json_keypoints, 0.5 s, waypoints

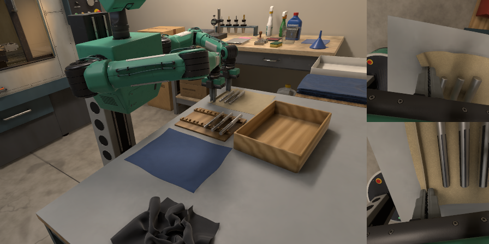R 353 276 14, 0 -1 -100, 99 -11 0, 3. L 376 450 14, 1 0 -100, 99 -11 1, 2. Base. Camera 799 -794 514, -45 76 -48, 87 48 -6
{"right": {"points": [353.1, 276.8, 133.6, 341.9, 277.0, 13.6, 364.4, 274.6, 13.6]}, "left": {"points": [375.2, 449.3, 133.5, 386.9, 448.3, 13.6, 364.9, 450.8, 13.5]}, "base": [0.0, 0.0, 0.000]}

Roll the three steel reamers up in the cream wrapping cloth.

{"right": {"points": [354.0, 276.2, 130.7, 343.1, 276.4, 10.6, 367.0, 273.9, 10.8]}, "left": {"points": [376.7, 449.5, 131.4, 388.2, 448.2, 11.4, 366.5, 450.7, 11.3]}}
